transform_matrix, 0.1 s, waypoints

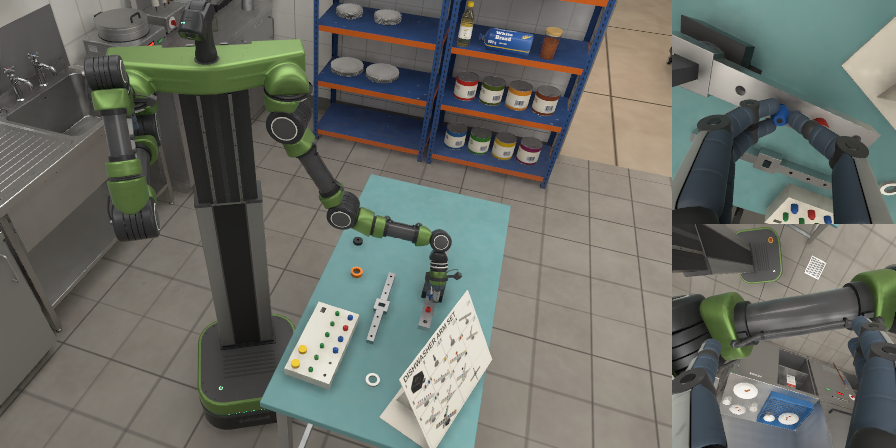R 254 -201 1659, 0 0 -100, 100 0 0, 126, tips 0 -75 146, 12 74 147, -12 74 147. L 327 695 958, -7 2 -100, 98 -17 -7, 9, tips 0 12 145, 12 -13 146, -12 -15 146. Base. Camera 1488 93 2451, -72 15 -68, 17 98 3
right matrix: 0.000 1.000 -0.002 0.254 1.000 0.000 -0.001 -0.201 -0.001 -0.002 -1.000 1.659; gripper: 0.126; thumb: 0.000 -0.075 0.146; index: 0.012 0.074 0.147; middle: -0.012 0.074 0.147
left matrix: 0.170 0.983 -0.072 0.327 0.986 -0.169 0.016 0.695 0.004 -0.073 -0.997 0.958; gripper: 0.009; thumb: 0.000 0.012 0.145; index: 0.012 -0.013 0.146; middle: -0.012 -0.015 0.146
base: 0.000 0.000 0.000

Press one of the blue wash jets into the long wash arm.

right matrix: 0.000 1.000 -0.001 0.253 1.000 0.000 0.000 -0.201 0.000 -0.001 -1.000 1.659
left matrix: 0.170 0.981 -0.095 0.327 0.985 -0.168 0.030 0.695 0.014 -0.099 -0.995 0.951; gripper: 0.000; thumb: 0.000 -0.003 0.139; index: 0.012 0.000 0.141; middle: -0.012 0.002 0.139
base: 0.000 0.000 -0.001
